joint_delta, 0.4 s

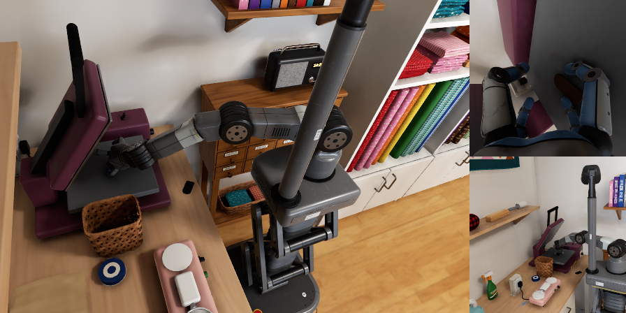R joints -75 79 44 -68 38 -39, 316 590 134, 69 37 -62, -72 43 -55, 74, tips 0 -45 123, 42 0 123, 0 43 123, -44 0 123. Torso joints 342. Camera -476 576 925, 61 -35 -71, -39 -91 12

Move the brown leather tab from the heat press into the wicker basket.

R499499497531523488503t500499500i505500501m500504501r500500500
